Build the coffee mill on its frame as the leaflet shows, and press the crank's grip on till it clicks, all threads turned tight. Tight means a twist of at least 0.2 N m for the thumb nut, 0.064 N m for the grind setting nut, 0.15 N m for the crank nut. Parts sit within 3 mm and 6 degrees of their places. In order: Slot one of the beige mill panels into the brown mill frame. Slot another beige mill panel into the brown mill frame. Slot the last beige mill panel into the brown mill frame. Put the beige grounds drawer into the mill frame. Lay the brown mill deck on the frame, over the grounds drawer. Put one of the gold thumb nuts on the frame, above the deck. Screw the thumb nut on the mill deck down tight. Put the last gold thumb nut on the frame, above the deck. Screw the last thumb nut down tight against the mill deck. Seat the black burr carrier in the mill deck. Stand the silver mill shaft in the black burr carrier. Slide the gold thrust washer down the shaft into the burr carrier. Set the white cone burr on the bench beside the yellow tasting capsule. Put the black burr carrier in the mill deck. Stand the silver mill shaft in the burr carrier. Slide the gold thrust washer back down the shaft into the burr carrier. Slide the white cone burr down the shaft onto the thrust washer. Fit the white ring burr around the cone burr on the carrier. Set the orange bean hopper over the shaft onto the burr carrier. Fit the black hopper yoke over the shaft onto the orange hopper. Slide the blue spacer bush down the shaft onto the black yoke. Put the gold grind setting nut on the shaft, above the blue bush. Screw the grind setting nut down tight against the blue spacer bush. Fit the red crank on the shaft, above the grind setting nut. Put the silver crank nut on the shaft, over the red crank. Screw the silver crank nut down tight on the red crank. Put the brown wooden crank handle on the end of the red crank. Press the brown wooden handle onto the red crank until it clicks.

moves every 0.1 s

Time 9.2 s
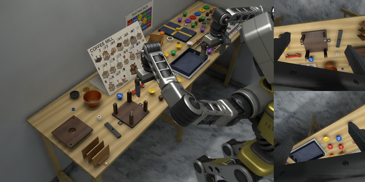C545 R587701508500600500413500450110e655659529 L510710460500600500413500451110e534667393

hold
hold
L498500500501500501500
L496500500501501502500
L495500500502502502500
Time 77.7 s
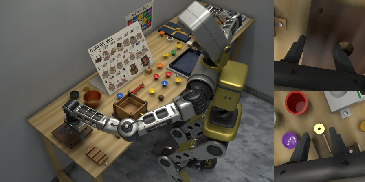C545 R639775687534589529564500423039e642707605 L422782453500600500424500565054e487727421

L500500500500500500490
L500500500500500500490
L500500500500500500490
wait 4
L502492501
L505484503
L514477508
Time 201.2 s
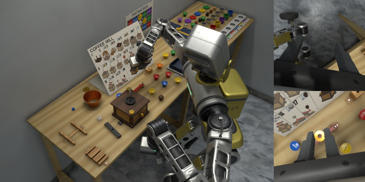C545 R496746539480589541590500543020e530705584 L512744393500600500402500518063e552710336

R487483443500489500500e449469461
R489483443499489499500e459459457
R492482443499490500500e469452453
R495481444499492500500e479448450
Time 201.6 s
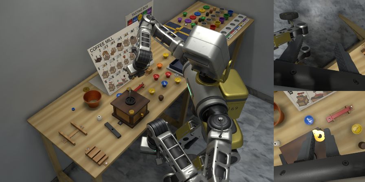C545 R490738515474589537582500557020e511688566 L512744393500600500402500518063e552710336

R499483446500493500500e488448448
R501485450500494500500e496454450
R503492462e497472462
R504499475e496489475
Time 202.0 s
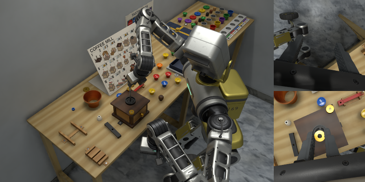C545 R490732494471589536577499563020e507669545 L512744393500600500402500518063e552710336

R502502488499499500500
hold
R500500500
R500500500
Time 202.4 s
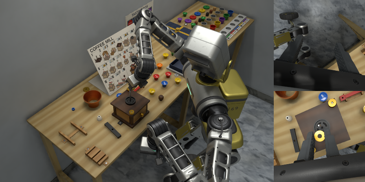C545 R491732490471589535577500564020e506668542 L512744393500600500402500518063e552710336

hold
hold
R501500500
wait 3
R496500505
R493501509
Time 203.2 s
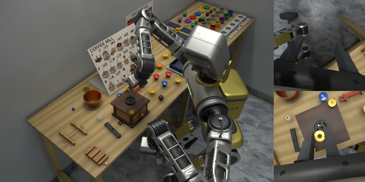C545 R490732491471589535577500564020e507669543 L512744393500600500402500518063e552710336

R492502510
R493502508
R495503505
R498504503
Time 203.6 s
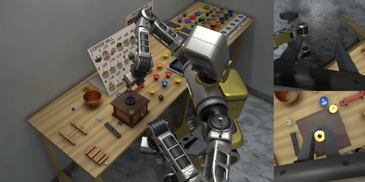C545 R487733495471589535577500564020e507670546 L512744393500600500402500518063e552710336

R499506501
R500508499
R501509498
R501511497
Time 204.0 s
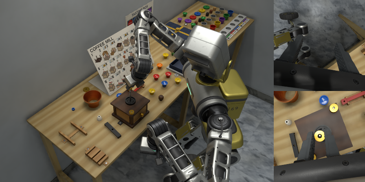C545 R487737495471589535577500564020e506672546 L512744393500600500402500518063e552710336

R501519498
R501527499
R500531500
R500532500
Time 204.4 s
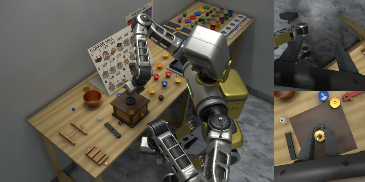C545 R488747494471589535577500564020e502676544 L512744393500600500402500518063e552710336

R500530500
R500525500
R500518500
R500511500
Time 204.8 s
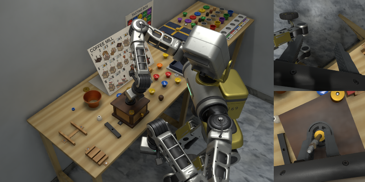C545 R488758494471589535577500564020e499682542 L512744393500600500402500518063e552710336

R500505499
R501502499
hold
hold
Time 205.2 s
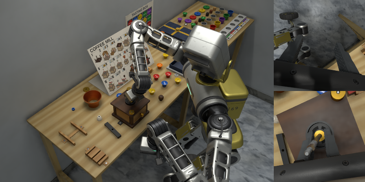C545 R488759494471589535577500564020e499683541 L512744393500600500402500518063e552710336

R501501499500500499505
Re500498499
hold
R500500500499500500500
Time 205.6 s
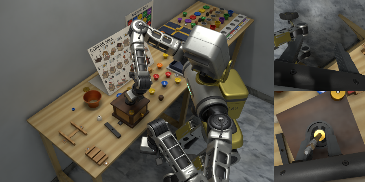C545 R488760494471589536577500564025e499682541 L512744393500600500402500518063e552710336

hold
hold
R501492498
R503483497
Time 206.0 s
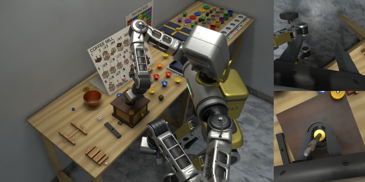C545 R488759494471589535577500564024e499682541 L512744393500600500402500518063e552710336

R506473492
R509469489
R507471488
R502478488500501500500
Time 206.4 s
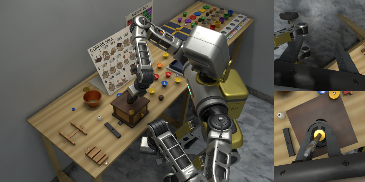C545 R491747490471589535577500564024e501676539 L512744393500600500402500518063e552710336

R492487488500503500500
R482497489500505500500
R469508487500509500500e493506482
R457517486500512500517
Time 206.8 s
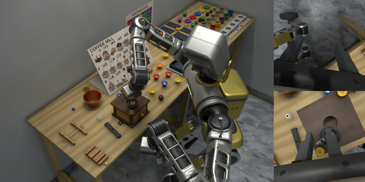C545 R483745485474589537582500557025e500676533 L512744393500600500402500518063e552710336

R451523486500514500500
R449527487500516500500
R450532489500517501500
R452535492500517501500
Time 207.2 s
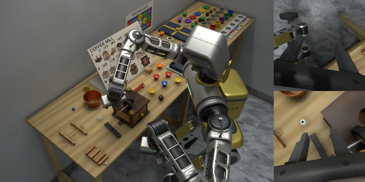C545 R461756479484589542593499536042e494686521 L512744393500600500402500518063e552710336

R459538498500514501500
R467539503500511501500
R479534507500508501500
R489525508499505501500
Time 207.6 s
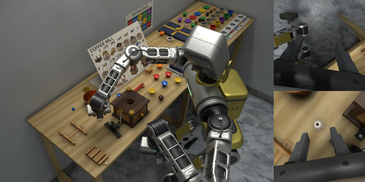C545 R447771480492589545598499518042e491700512 L512744393500600500402500518063e552710336

R496514506
hold
R500500500500500500500
hold
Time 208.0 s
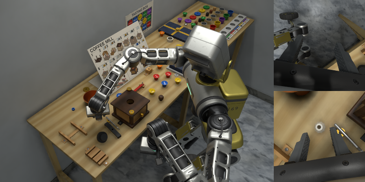C545 R446775482493589544599500517042e491702512 L512744393500600500402500518063e552710336

R500500499
hold
hold
hold
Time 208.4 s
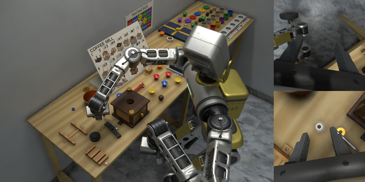C545 R446775481493589544599500517042e491702512 L512744393500600500402500518063e552710336

hold
hold
hold
R499507504
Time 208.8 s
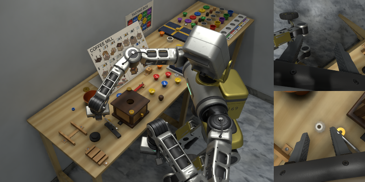C545 R446775481493589544599500517042e491702512 L512744393500600500402500518063e552710336

R499514508
R498519511
R498520510
R498516509
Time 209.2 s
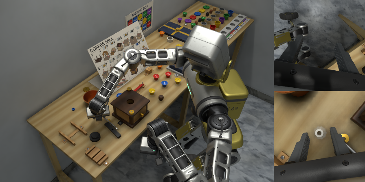C545 R445782485493589544599500517042e490706514 L512744393500600500402500518063e552710336

R499511506
R500506503
hold
R501504499500500500500
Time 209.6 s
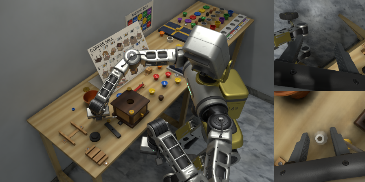C545 R445784487493589545599500517042e490707515 L512744393500600500402500518063e552710336

R501503499500500500460
R500502499500500500460
R500499499500500500466
hold
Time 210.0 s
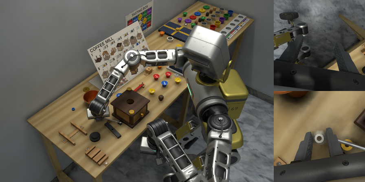C545 R445785487493589545599500517028e490708514 L512744393500600500402500518063e552710336

hold
R500500500
hold
hold
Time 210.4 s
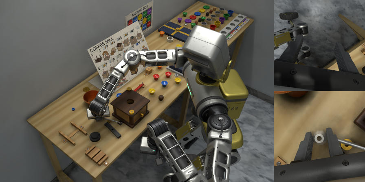C545 R445785487493589545599500517028e490708514 L512744393500600500402500518063e552710336

hold
hold
R499490500500499500500
R498479500500498500500
R497463500500495500500
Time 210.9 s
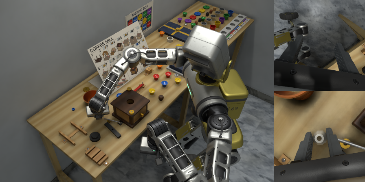C545 R445779487492589545598500519028e490705515 L512744393500600500402500518063e552710336

R497452500500491500500
R501445501500488500500
R509445501500486500500e508461519
R521449503500484500500e511460524
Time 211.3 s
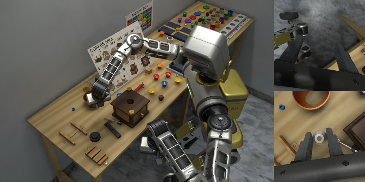C545 R447755487482589542593500538028e493690522 L512744393500600500402500518063e552710336

R532454503500484500500
R540461504500484499500
R546467505501483499500
R550473505501483499500
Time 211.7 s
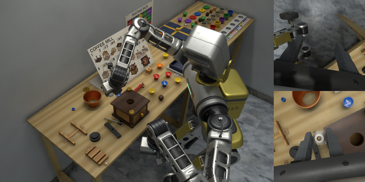C545 R465739489472589536580500561028e500676535 L512744393500600500402500518063e552710336

R551477505500485499500
R551481505500487499500
R549486505500490500500
R539494504500493500500e511490509
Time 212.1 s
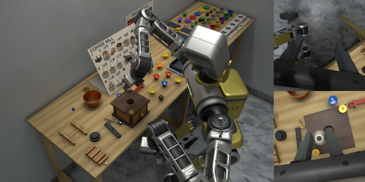C545 R487731491465589530567501574028e507669544 L512744393500600500402500518063e552710336

R526501502500496499500e507493504
R513503501
hold
hold
hold
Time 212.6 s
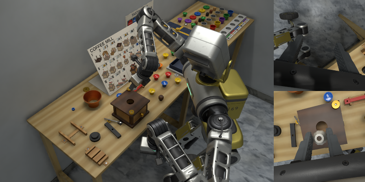C545 R492732491465589530565500576028e509667545 L512744393500600500402500518063e552710336

B495500504
B483500515
B468499528
R503499499500499501500 L503499499 B456498538
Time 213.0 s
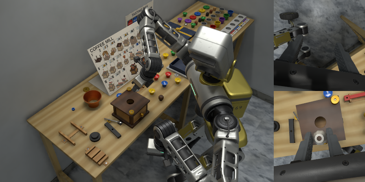C545 R497732488465589528562500578028e512668543 L522744391500600500401500513063e565710336

R502499499 B452498542
B457499538
B470499527
B487500512
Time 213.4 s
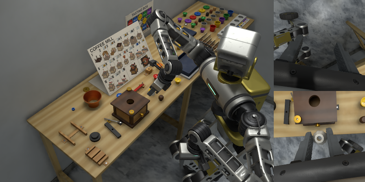C545 R514732481460589524552500585028e522667537 L550744387499600500400499502063e597710337

R498501501500500499500 L497501501 B507500506
B525500512
B540500521
R498501499 B548501527
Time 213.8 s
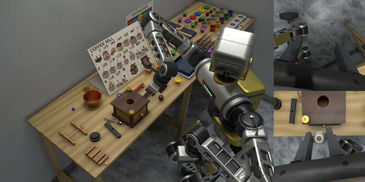C545 R505732475460589522549500587028e511667532 L544744383500600500400500499063e594710335

L500500499 B550502528
B545502526
B533501519
B516500510
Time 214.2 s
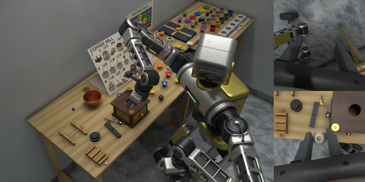C545 R485732461459589519542500591028e488668518 L532744372500600500400500491063e586710329

L501499501 B503500499
B499500487
B500500475
R499500501 B503500465
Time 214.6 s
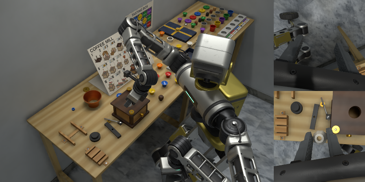C545 R485732464459589520545500589028e489667521 L528744374500600500400500494063e580710328

L499500501 B505500455
B506499446
R500501500500501500500 B507499438
R500500501 B507500432
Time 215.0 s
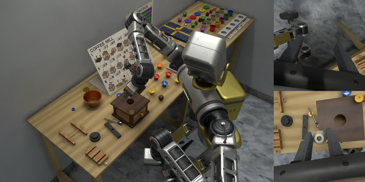C545 R485732479463589527559500581028e497668534 L513744383500600500401500510063e556710329

B508500428
L500500500 B508500425
B508499423
B508499422
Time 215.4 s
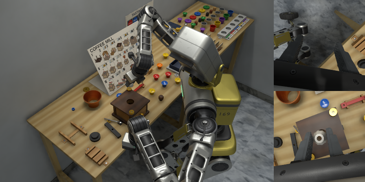C545 R488732499470589534576500565028e513668550 L493744399500600500405500533063e524710337

B507499424
B507500428
B507500434
B506500441
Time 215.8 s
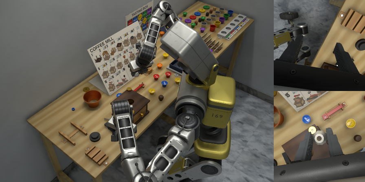C545 R496732518479589540588500547028e532668562 L479744419500600500415500553063e495710351

B505499449
B504500457
B503500467
R500500499 L500500499 B502500479
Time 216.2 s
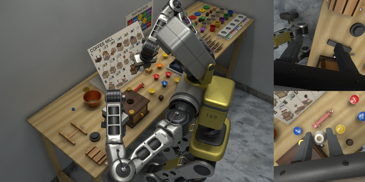C545 R503732528484589543594500534028e544668567 L473744432500600500423500564063e480710363

R500500499 B501500490
R499500499 L501500499
hold
hold
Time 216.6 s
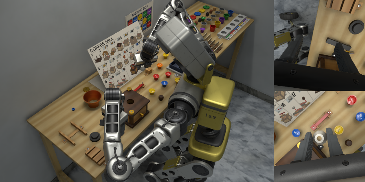C545 R504732529485589543595500533028e546667567 L472744433500600500424500565063e478710365

R500500500500499500500
hold
hold
R492505503500497500500
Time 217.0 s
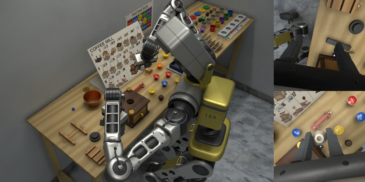C545 R504732529485589543594500533028e546668567 L472744433500600500424500565063e478710365

R483513507500492500500
R474525511500484500500
R469535513500476500500
R475543510500470501500
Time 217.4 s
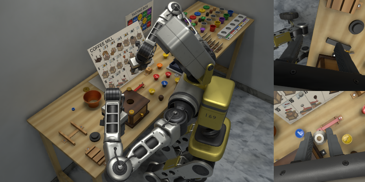C545 R493742533476589538584499554028e544675571 L472744433500600500424500565063e478710365

R485548504500467501500e505528518
R500550496500466501500e508526517
R514549490500466500500
R525546485500468500500
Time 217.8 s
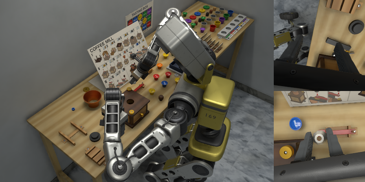C545 R492764532460589522548500588028e547688579 L472744433500600500424500565063e478710365

R530541483500472500500
R524534487500480500500
R515528492499489500500
R507523496e502523505
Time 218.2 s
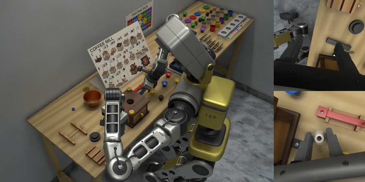C545 R502779527455589509519500598028e550699583 L472744433500600500424500565063e478710365

R502518499500499500500e499521501
R500512500
R500508500
R500505501
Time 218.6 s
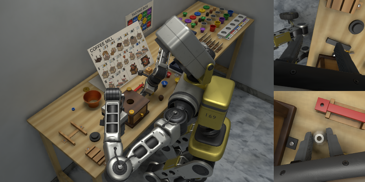C545 R503785526455589508518500598028e549705583 L472744434500600500424500565063e478710365

R499502501500500500514
hold
hold
hold
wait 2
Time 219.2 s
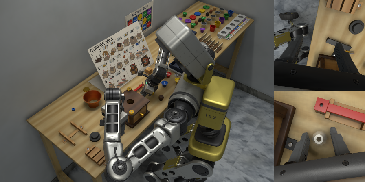C545 R503786526455589508518500598042e549705583 L472744433500600500424500565063e478710365

L493506504500506500505
L486512509500513500500
R500500500 L480517514500523500500
L477520516500531500500
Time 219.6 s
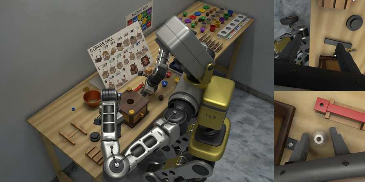C545 R503786526455589508518500598042e549705583 L467749437500600500438500579068e475712368

L476521516500534500500
L477521516500536501500
L478520515500537501500
L479519515500537500500
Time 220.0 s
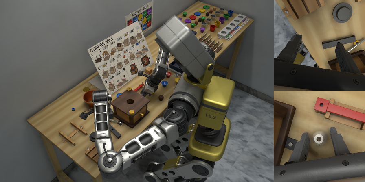C545 R503786526455589508518500598042e549705583 L457758444500600500487500599068e471717375

L478520515501536500500
L478521514500536501500
L478523514500536501500
L479524515500534500500
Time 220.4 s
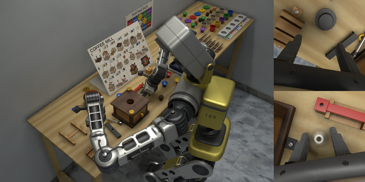C545 R503786526455589508518500598042e549705583 L448767451500600500540500591068e467721382

L483523512500526500500
L489520507501517501500
L495511503501509501500
L499503501
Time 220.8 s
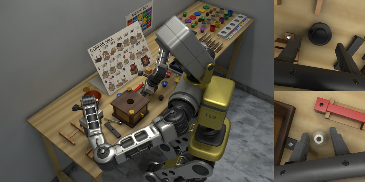C545 R503786526455589508518500598042e549705583 L442775454500600500565500576068e466724386

hold
hold
L500508500
L500516501
